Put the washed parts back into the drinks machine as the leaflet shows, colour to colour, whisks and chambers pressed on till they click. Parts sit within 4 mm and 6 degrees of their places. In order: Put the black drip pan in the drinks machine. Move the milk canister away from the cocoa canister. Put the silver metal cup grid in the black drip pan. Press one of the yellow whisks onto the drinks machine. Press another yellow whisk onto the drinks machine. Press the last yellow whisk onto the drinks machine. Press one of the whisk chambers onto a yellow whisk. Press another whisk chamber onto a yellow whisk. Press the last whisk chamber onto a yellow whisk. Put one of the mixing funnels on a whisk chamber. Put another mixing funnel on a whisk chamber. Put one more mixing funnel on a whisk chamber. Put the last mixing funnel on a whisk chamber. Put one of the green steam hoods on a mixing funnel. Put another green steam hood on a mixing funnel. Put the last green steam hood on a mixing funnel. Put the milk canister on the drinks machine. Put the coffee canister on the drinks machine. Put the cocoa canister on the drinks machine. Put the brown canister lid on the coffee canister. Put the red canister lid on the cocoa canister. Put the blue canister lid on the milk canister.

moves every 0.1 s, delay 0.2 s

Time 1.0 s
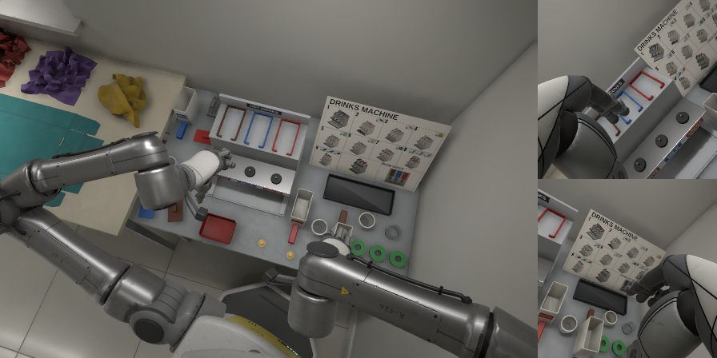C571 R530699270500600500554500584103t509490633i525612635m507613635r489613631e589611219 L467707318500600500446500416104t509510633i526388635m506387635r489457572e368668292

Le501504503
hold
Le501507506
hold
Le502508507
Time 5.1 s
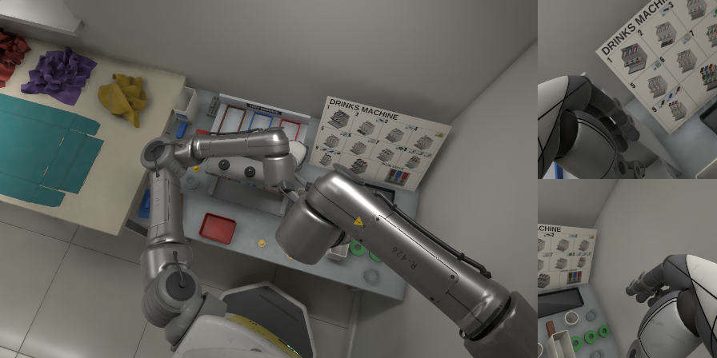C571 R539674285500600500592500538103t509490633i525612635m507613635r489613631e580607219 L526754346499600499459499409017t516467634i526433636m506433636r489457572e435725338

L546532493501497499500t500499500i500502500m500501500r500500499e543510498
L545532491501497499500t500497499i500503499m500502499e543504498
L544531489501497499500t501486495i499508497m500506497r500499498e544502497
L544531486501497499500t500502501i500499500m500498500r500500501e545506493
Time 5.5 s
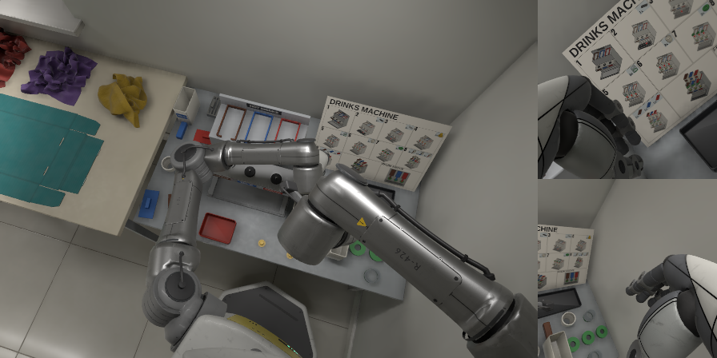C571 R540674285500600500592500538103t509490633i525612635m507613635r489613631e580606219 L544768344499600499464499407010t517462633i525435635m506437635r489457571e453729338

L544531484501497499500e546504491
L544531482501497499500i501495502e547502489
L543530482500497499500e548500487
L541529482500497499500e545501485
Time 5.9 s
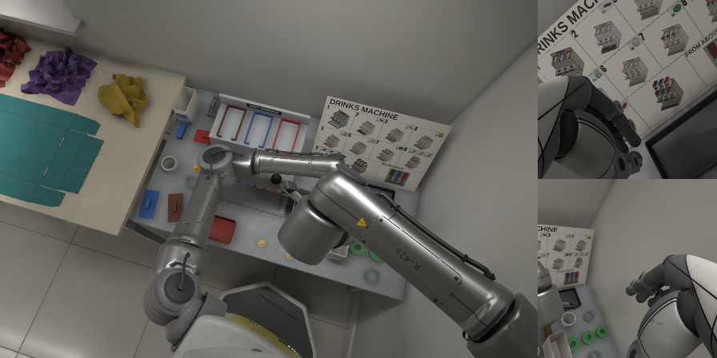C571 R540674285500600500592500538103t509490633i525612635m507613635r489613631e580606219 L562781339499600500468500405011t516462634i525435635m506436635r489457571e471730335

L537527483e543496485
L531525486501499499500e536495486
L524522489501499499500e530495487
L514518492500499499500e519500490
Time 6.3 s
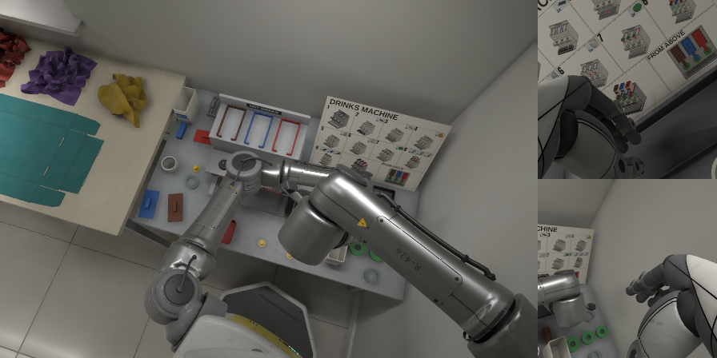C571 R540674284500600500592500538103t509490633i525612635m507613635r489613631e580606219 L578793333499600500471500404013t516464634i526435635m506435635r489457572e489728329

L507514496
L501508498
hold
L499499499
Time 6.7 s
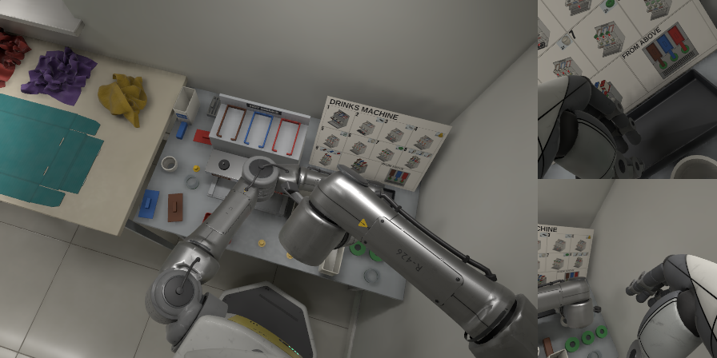C571 R540674284500600500592500538103t509490633i525612635m507613635r489613631e580606219 L584801330499600500472500404013t516464634i526435635m506435635r489457572e494729326

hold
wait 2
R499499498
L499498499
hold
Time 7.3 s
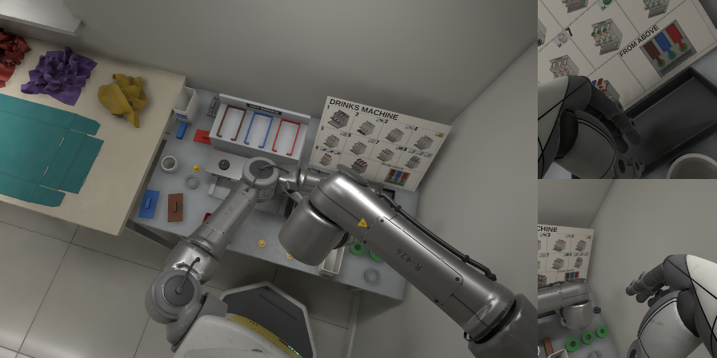C571 R540674284500600500592500538103t509490633i525612635m507613635r489613631e580606219 L584801330500600500472500404013t516464634i526435635m506435635r489457572e494729326

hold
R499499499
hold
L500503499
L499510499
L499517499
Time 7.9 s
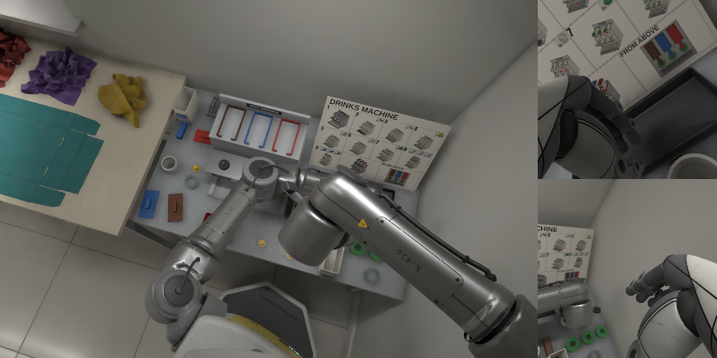C571 R540674284500600500592500538103t509490633i525612635m507613635r489613631e580606219 L584801330500600500472500404013t516464634i526435635m506435635r489457572e494729326

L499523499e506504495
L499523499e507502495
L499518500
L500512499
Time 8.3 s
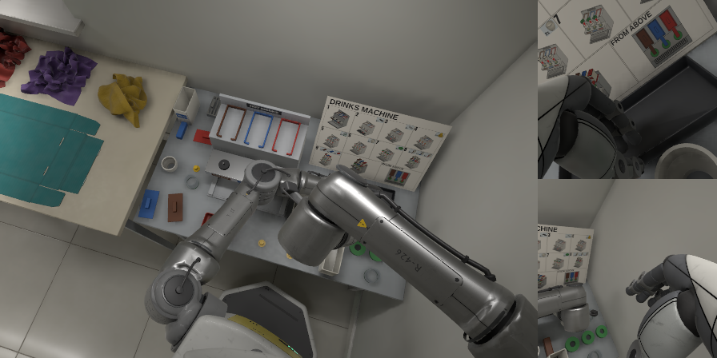C571 R540674284500600500592500538103t509490633i525612635m507613635r489613631e580606219 L583810330500600500472500404013t516464634i526435635m506435635r489457572e495731324

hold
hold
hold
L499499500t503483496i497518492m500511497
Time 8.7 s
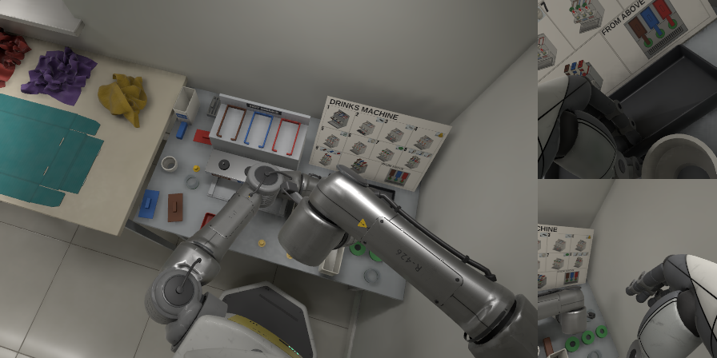C571 R540674284500600500592500538103t509490633i525612635m507613635r489613631e580606219 L584813330500600500472500404013t516464634i526435635m506435635r489457572e496732323

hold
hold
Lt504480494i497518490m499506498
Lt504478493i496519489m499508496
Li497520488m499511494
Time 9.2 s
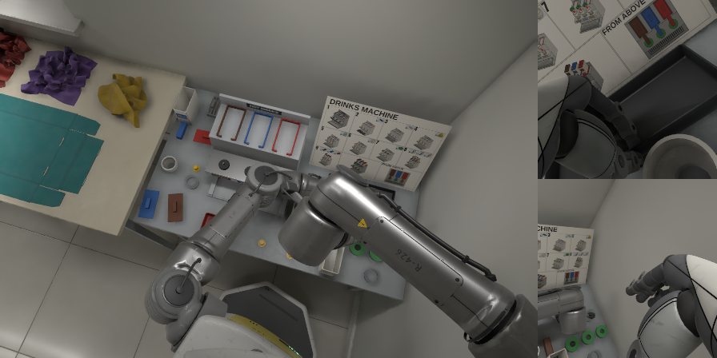C571 R540674284500600500592500538103t509490633i525612635m507613635r489613631e580606219 L584813330500600500472500404000t517458634i524443632m507442633r489457572e496732323

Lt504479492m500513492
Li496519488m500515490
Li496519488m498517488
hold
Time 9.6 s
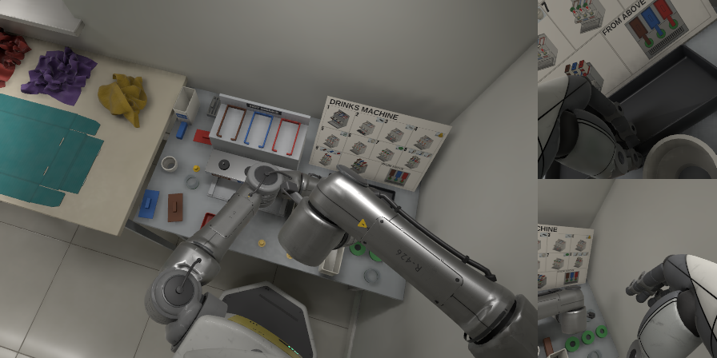C571 R540674284500600500592500538103t509490633i525612635m507613635r489613631e580606219 L584813330500600500472500404000t517458635i524444632m507444633r489457572e496732323

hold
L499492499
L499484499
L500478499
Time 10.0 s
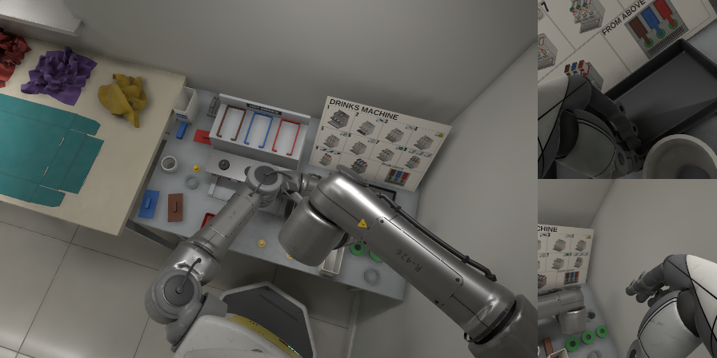C571 R540674284500600500592500538103t509490633i525612635m507613635r489613631e580606219 L584813330500600500472500404000t517460635i525447630m506446631r489457572e495732323

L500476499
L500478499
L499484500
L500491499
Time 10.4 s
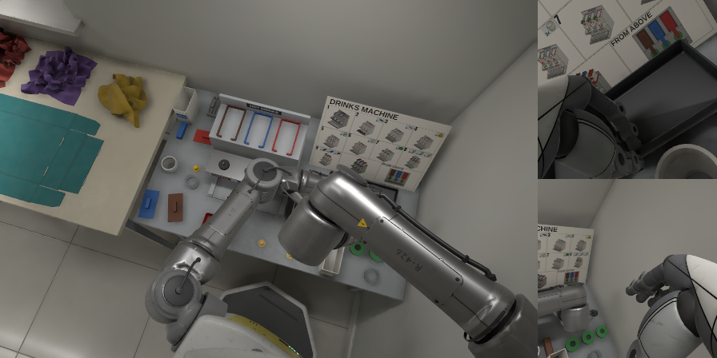C571 R540674284500600500592500538103t509490633i525612635m507613635r489613631e580606219 L584805330500600500472500404000t517460635i525448630m506447631r489457572e495727326

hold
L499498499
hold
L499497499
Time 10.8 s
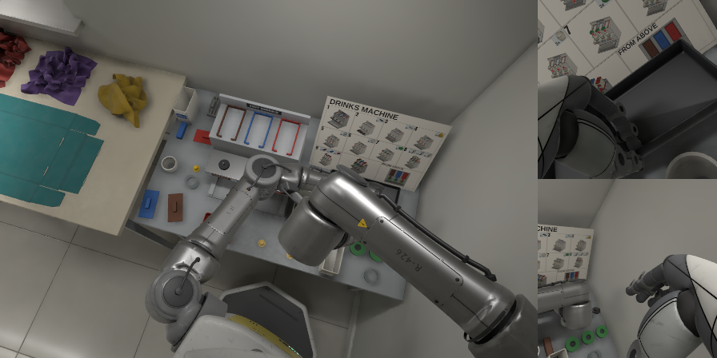C571 R540674284500600500592500538103t509490633i525612635m507613635r489613631e580606219 L584802330500600500472500404000t517460635i525448630m506447631r489457572e495726327

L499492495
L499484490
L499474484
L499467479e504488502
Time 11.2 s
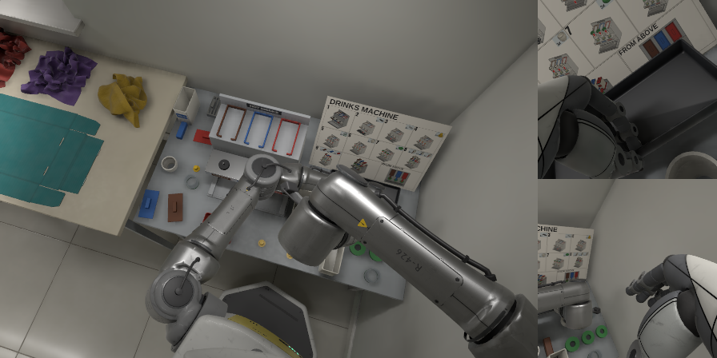C571 R540674284500600500592500538103t509490633i525612635m507613635r489613631e580606219 L583800329500600500472500404000t517460635i525448630m506447631r489457572e495724327

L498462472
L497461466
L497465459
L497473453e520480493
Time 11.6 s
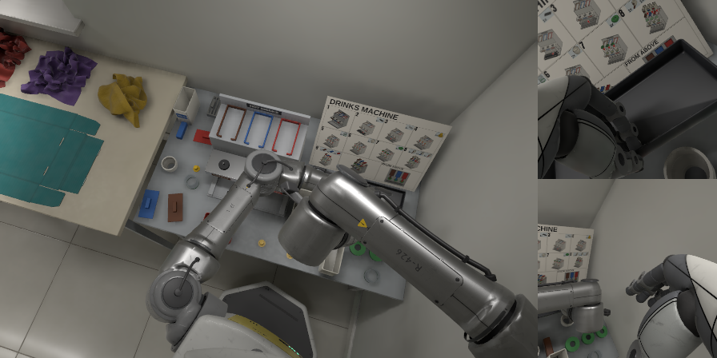C571 R540674284500600500592500538103t509490633i525612635m507613635r489613631e580606219 L583787320500600500472500404000t517460635i525448630m506447631r489457572e497718328

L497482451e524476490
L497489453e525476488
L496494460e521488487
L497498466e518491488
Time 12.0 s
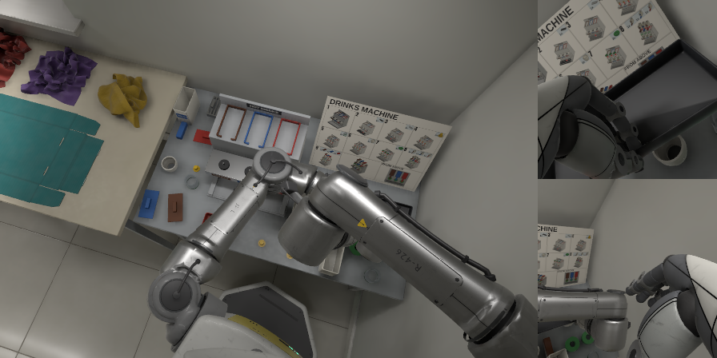C571 R540674284500600500592500538103t509490633i525612635m507613635r489613631e580606219 L582777302500600500472501404000t517460635i525448630m506447631r489457572e505709325

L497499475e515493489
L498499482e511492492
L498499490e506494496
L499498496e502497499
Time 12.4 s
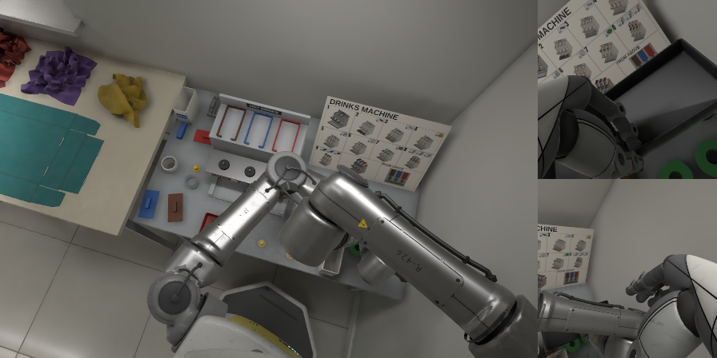C571 R540674284500600500592500538103t509490633i525612635m507613635r489613631e580606219 L580777289500600500473500404000t517461635i525448630m506447630r489457572e512706320

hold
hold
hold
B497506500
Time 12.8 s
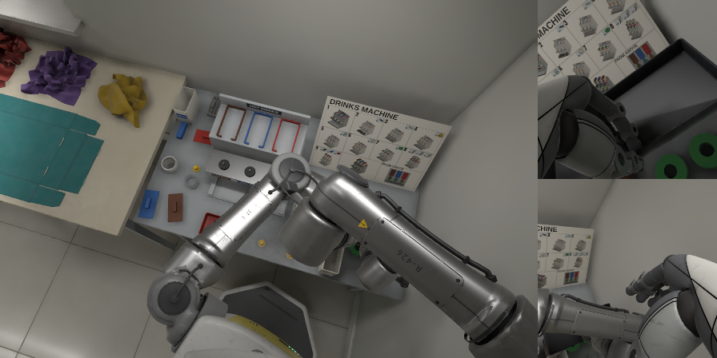C571 R540674284500600500592500538103t509490633i525612635m507613635r489613631e580606219 L580777287500600500472500404000t517461635i525448630m506447630r489457572e512705320

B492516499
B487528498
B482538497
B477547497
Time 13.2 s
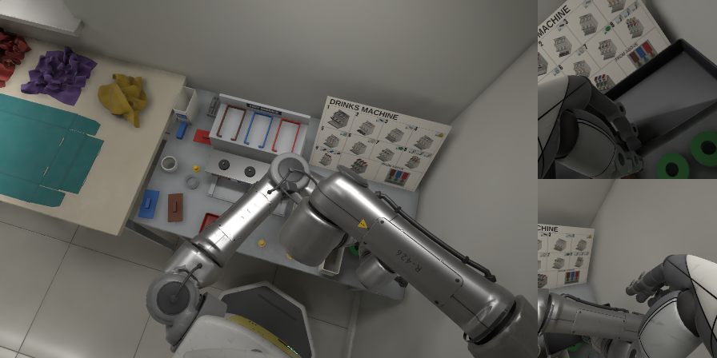C571 R537674284500600500592500538103t509490633i525612635m507613635r489613631e573606219 L577777288499600500472500404000t517461635i525448630m506447630r489457572e506705321

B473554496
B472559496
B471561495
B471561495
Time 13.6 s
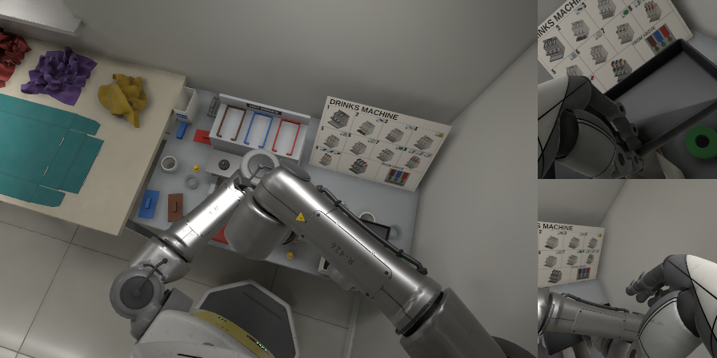C571 R517674286500600500593500537103t509490633i525612635m507613635r489613631e556606220 L558777289500600500471500404000t517461635i525448630m506447630r489457572e490705322

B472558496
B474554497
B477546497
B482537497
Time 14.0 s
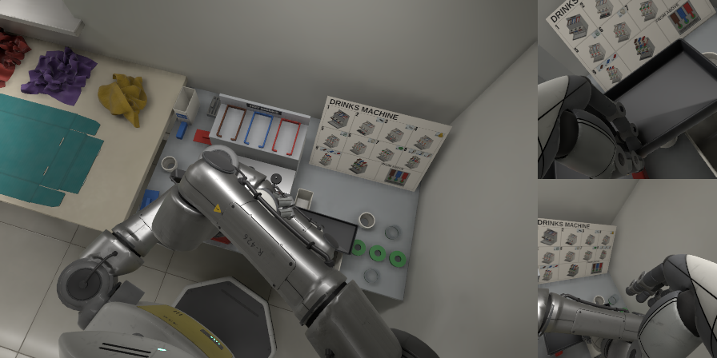C571 R491674289500600500593500536103t509490633i525612635m507613635r489613631e530606223 L532777292500600500470500405000t517461635i525448630m506447630r489457572e465705326

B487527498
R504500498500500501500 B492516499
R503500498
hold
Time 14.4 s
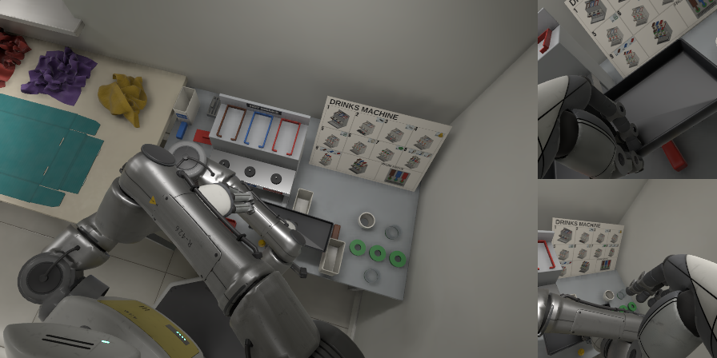C571 R472674292501600500594499535103t509490633i525612635m507613635r489613631e511607225 L513777294500600500469500405000t517461635i525448630m506447630r489457572e446705328

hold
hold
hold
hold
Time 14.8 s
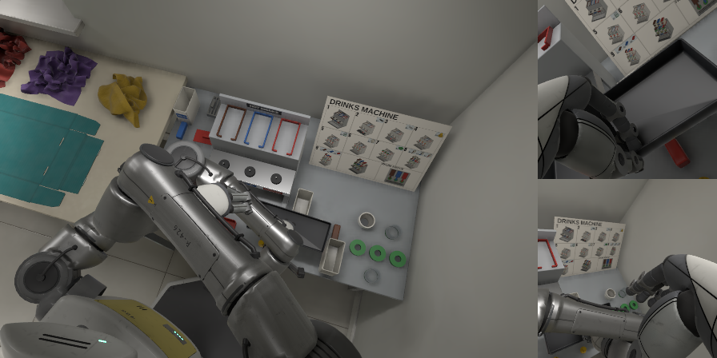C571 R473674291500600500594500535103t509490633i525612635m507613635r489613631e511606225 L514777293500600500469500405000t517461635i525448630m506447630r489457572e446705328

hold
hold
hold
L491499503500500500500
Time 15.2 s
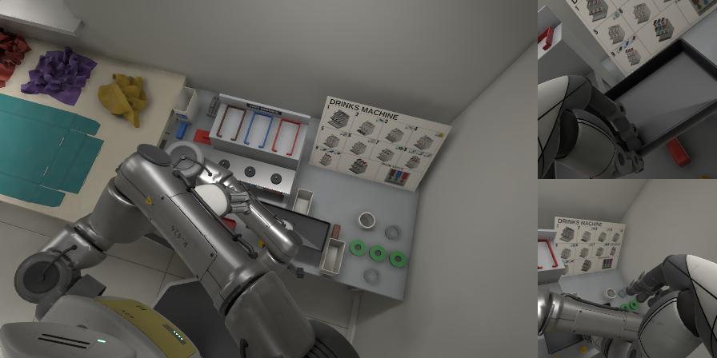C571 R472674291500600500594500535103t509490633i525612635m507613635r489613631e511606225 L513777294500600500469500405000t517461635i525448630m506447630r489457572e446705328

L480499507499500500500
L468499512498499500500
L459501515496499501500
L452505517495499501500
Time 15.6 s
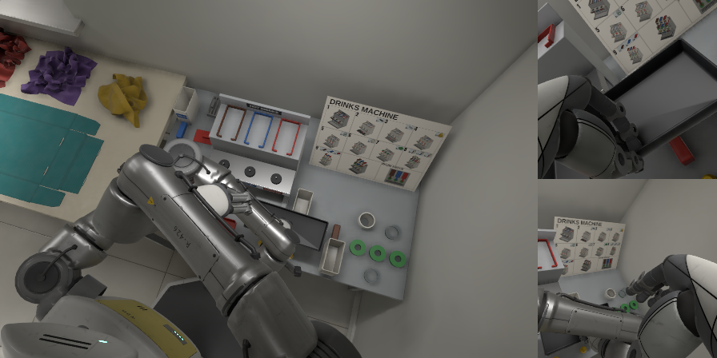C571 R473674291500600500594500535103t509490633i525612635m507613635r489613631e511606225 L509777295500600499469499405000t517461635i525448629m506447630r489457572e441705333

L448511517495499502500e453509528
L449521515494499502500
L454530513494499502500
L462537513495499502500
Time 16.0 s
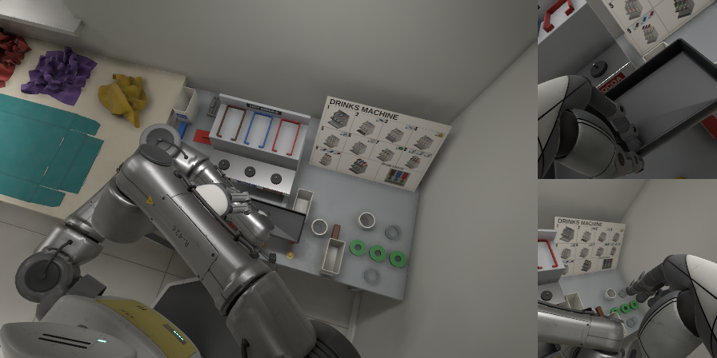C571 R472674291500600500594500535103t509490633i525612635m507613635r489613631e511606225 L489780302499600492471492405000t517461635i525448629m506447630r489457572e423708344

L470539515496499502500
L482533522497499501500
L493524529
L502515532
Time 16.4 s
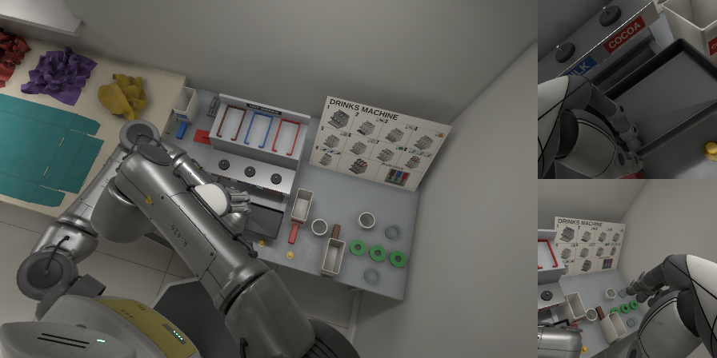C571 R472674291500600500594500535103t509490633i525612635m507613635r489613631e511606225 L475794307497599485472485405000t517461635i525448629m506447630r489457572e411714347

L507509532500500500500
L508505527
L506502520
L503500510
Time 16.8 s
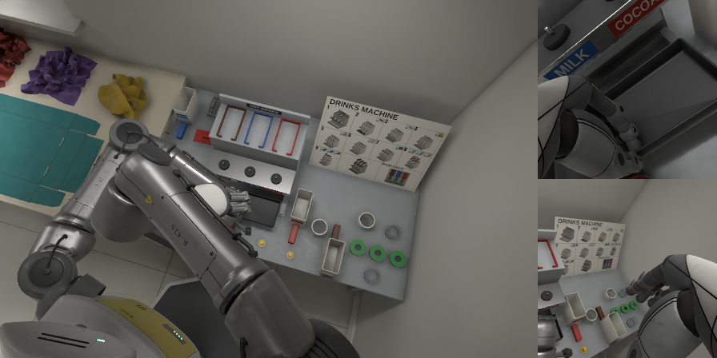C571 R472674292500600500594500535103t509490633i525612635m507613635r489613631e511606225 L475802321496599483473483405000t517461635i525448629m506448630r489457572e403715350

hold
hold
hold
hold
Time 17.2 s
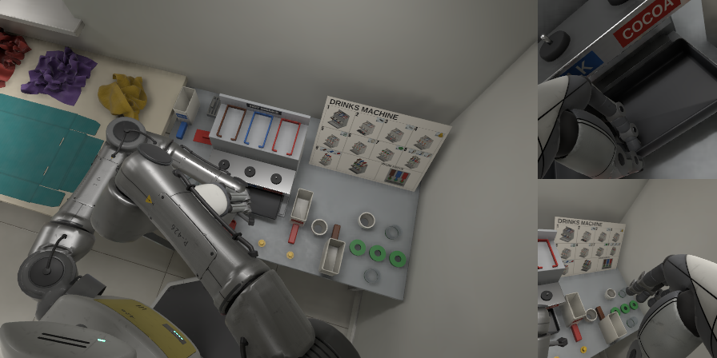C571 R472674292500600500594500535103t509490633i525612635m507613635r489613631e511606225 L477803325496599483473483405000t517461635i525448629m506448630r489457572e402715350

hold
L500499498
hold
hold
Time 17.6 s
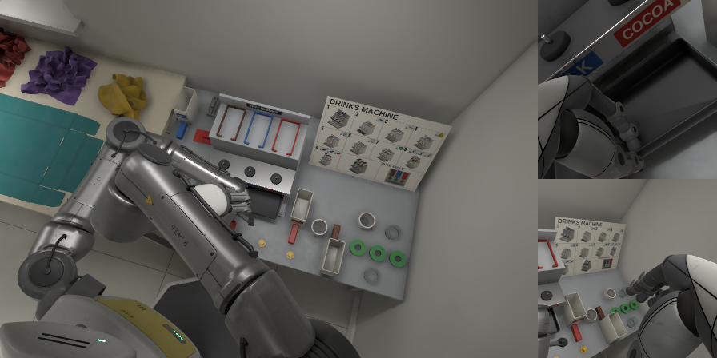C571 R472674292500600500594500535103t509490633i525612635m507613635r489613631e511606225 L477803325496599483473483405000t517461635i525448629m506448630r489457572e402715350

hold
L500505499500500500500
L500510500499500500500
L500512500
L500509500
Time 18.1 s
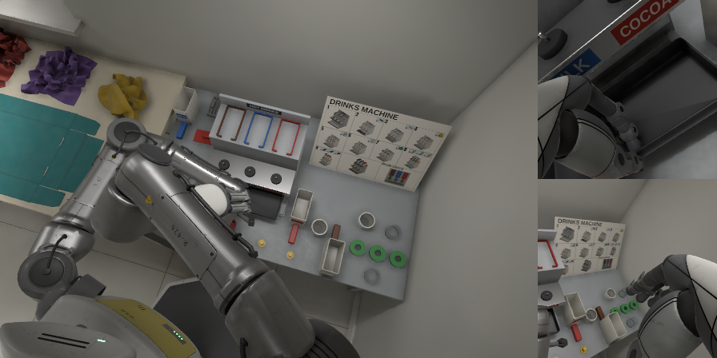C571 R472674291500600500594500535103t509490633i525612635m507613635r489613631e511606225 L477805325496598483473482405000t517461635i525448629m506448630r489457572e402716349

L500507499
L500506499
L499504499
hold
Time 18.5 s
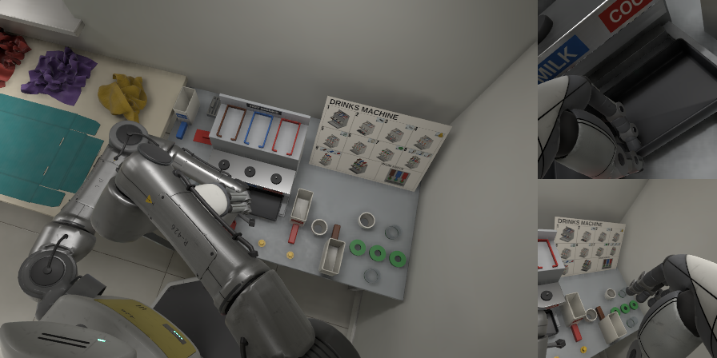C571 R472674292500600500594500535103t509490633i525612635m507613635r489613631e511606225 L477809325496598482473482406000t517461635i525448629m506448630r489457572e403719349

hold
L500499499
Lt504481494i499504498m500499501
Lt501493498i499501499
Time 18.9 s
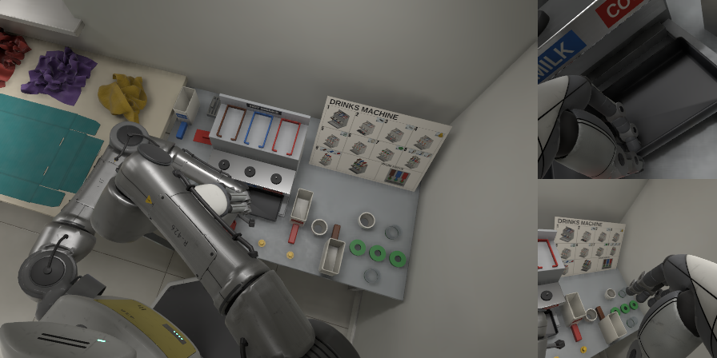C571 R472674291500600500594500535103t509490633i525612635m507613635r489613631e511606225 L477810325496598482473482406000t517461635i524449629m506448630r489457572e402719349

Lt500501500i500500499m500500499
Li500501499m500501499
Lt500501500i500501500m500500499
Lt500501500i500499500
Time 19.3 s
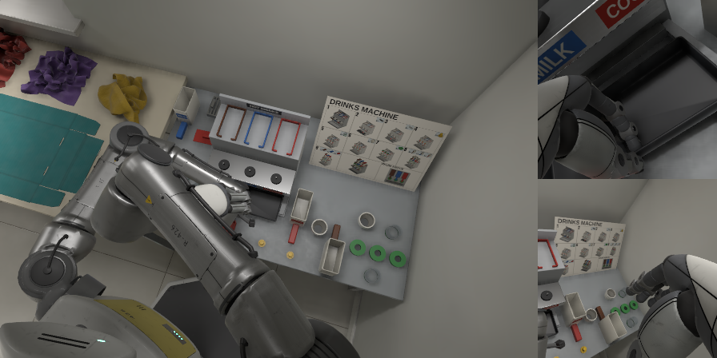C571 R472674291500600500594500535103t509490633i525612635m507613635r489613631e511606225 L477810325496598482473482405000t516463636i525447629m506446630r489457572e403719349

Lt500502499i500497500m500497500
Lt499504499i500496500m500497500
Lt500503499
Lt500502500i501496502m500497502
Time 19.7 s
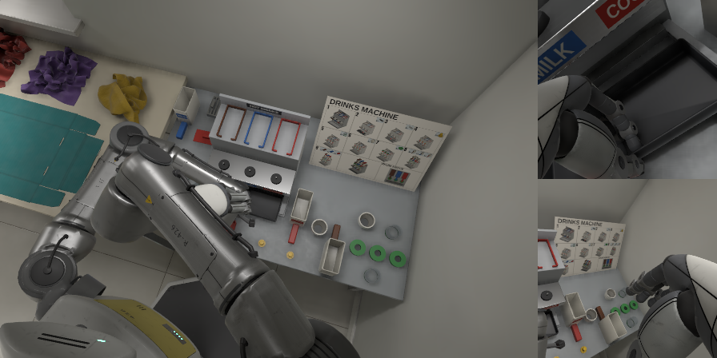C571 R472674291500600500594500535103t509490633i525612635m507613635r489613631e511606225 L477810325496598482473482405005t516465635i525444630m506444630r489457572e403719349

Li501493504m500495503
L500499499504500499500t500499500i501492504m501494504
L500498499509500498500t500498500i500494503m501495503
L500498498514500497500
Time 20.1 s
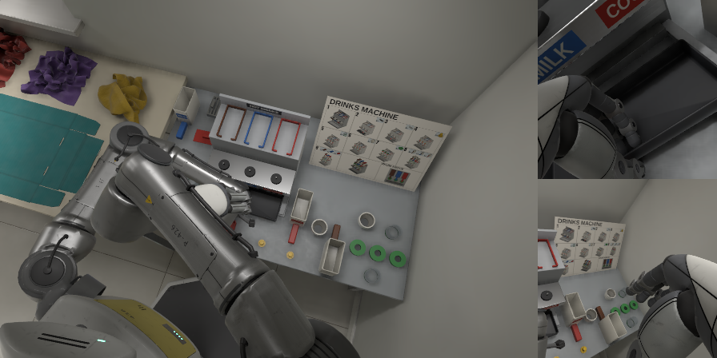C571 R472674292500600500594500535103t509490633i525612635m507613635r489613631e511606225 L477810325497599484473484405013t516467635i526437633m506438633r489457572e403719349

L500498498517500496500
L500498500519500495500m500499500
L501498501519500495500i500501500m500499500e522504492
L502499503519500495500t500499499e528498491
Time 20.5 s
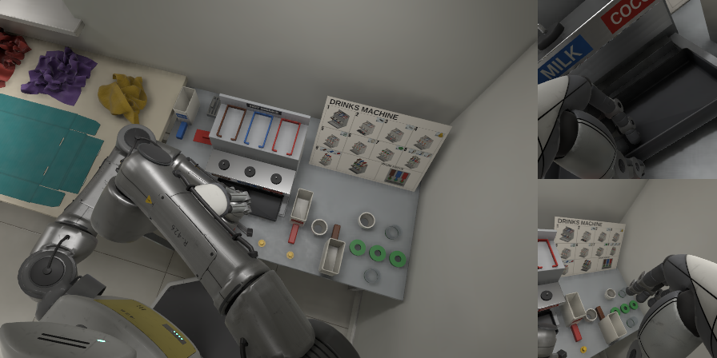C571 R472674291500600500594500535103t509490633i525612635m507613635r489613631e511606225 L477809326502600503472503404015t516466635i526434635m507436635r489457572e407720347

L503499505519500495500e532495489
L503498509518500496500e532493488
L503499511515500496500e528493489
L503499512511500497500e520493492
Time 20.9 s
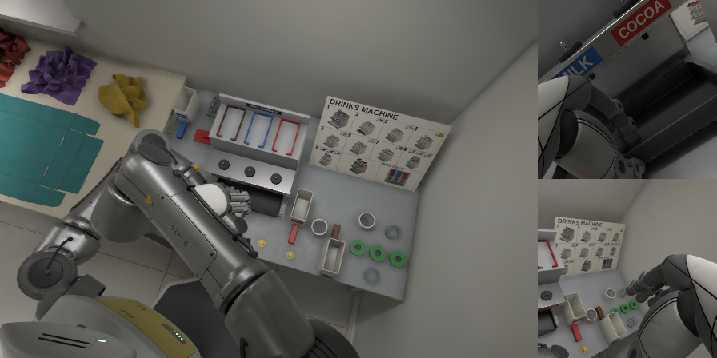C571 R472674291500600500594500535103t509490633i525612635m507613635r489613631e511606225 L478809330510594532474533409014t516466634i526435635m507435635r489457572e420719343

L503499511507500499500e513494495
L502499507e508497496
L501499502501499500500
hold
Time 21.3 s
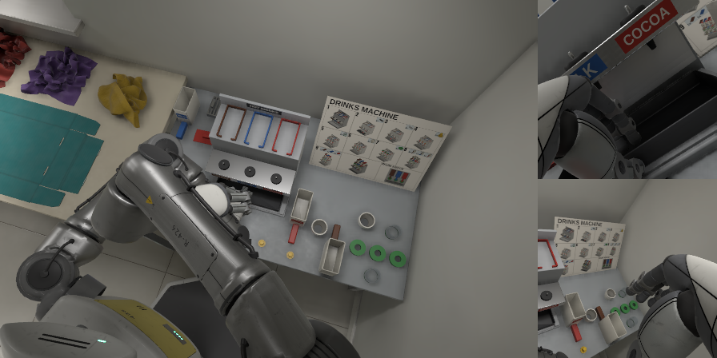C571 R472674291500600500594500535103t509490633i525612635m507613635r489613631e511607225 L480808335512590542474544414014t516465634i526435635m507435635r489457572e426716340

L499499499
hold
hold
hold
L499500500
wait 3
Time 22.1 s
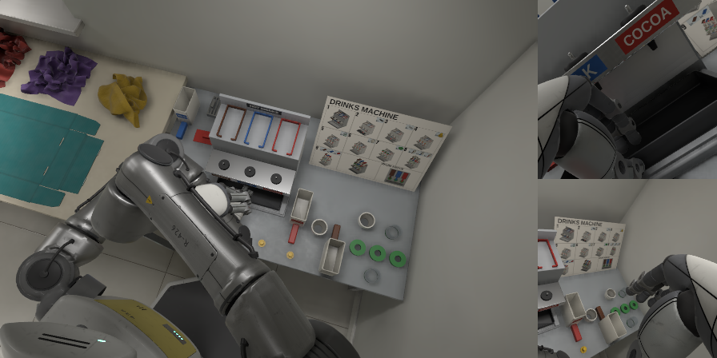C571 R472674291500600500594500535103t509490633i525612635m507613635r489613631e511606225 L480808335512590542475544414014t516465634i526435635m507435635r489457572e426716340

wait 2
L500496499
L500492499e506490499
L500490500e508485499
L499491498e509486498
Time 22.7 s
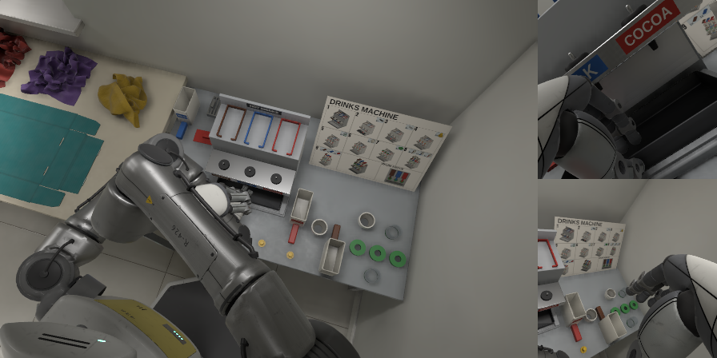C571 R472674291500600500594500535103t509490633i525612635m507613635r489613631e511606225 L480808335512590542475544414014t516465634i526435635m507435635r489457572e426716340

L497493491e512489495
L495493482
L491491472499500501500m500499500
L487487468497500501500
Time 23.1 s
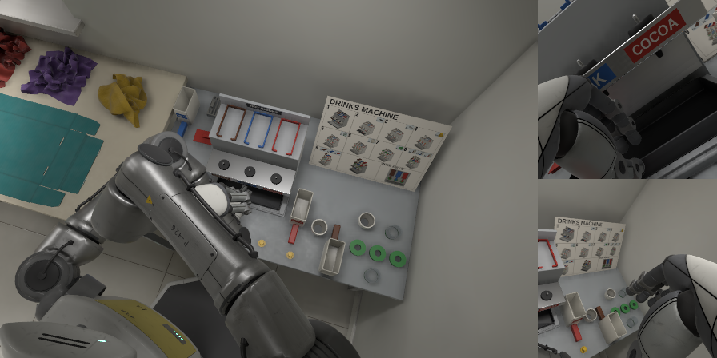C571 R472674291500600500594500535103t509490633i525612635m507613635r489613631e511606225 L479804332512590542475544414014t516465634i526435635m507435635r489457572e432710338

L485481475495500502500
L483474487493500502500
L479465503491500503500
L476459516488500503500
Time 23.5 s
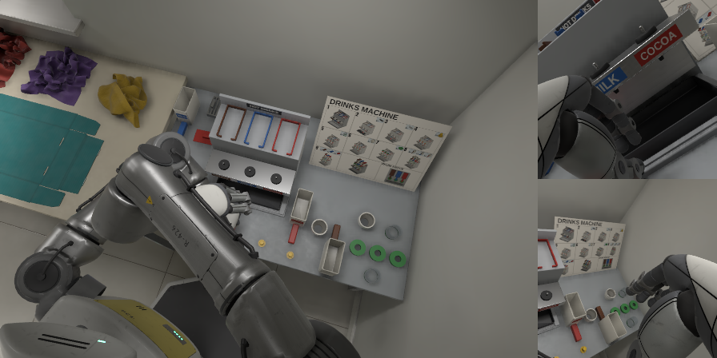C571 R473674291500600500594500535103t509490633i525612635m507613635r489613631e511606225 L473797322510593536474538411014t516465634i526435635m507434635r489457572e431706339

L474458527486499504500
L472459533485499505500
L470463537485500504500
L468468539486500504500
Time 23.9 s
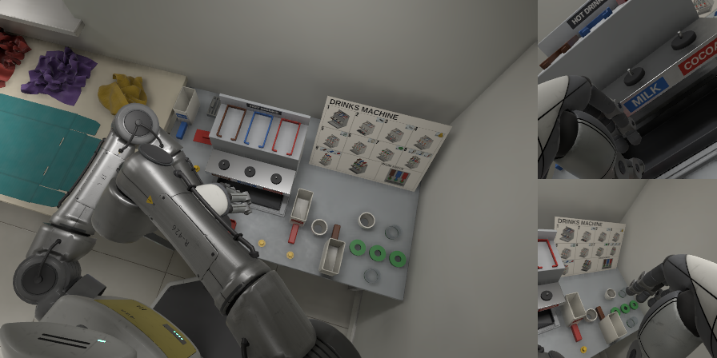C571 R472674291500600500594500535103t509490633i525612635m507613635r489613631e511606225 L464783329506598521473522406014t516465634i526435635m507434635r489457572e417690347

L465475540488500503500
L464480541491500502500
L463486541
L462490540
